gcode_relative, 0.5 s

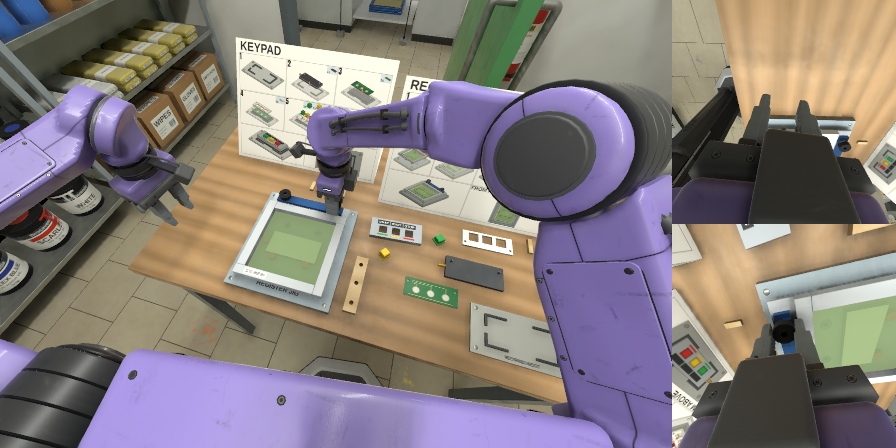R 503 66 943, 0 0 -100, -99 16 0, 28. L 390 375 1012, 0 0 -100, 95 -30 0, 36. Base. Head 8 57. Camera 120 10 1451, 54 8 -84, 14 -99 0

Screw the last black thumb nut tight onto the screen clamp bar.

T1 G91 G1 X0.0 Y0.0 Z0.0 A0.0 B0.0 C0.0 S42.3
